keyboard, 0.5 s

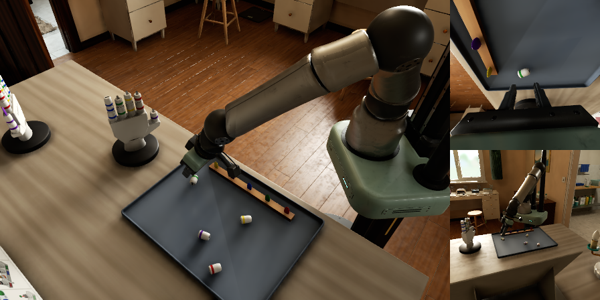R -84 679 606, -36 90 27, -59 0 -80, 36. Base. Camera 743, 0 71 70, 100 -1 0

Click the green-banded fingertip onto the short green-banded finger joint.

> a1 r6 i8 e35 j6
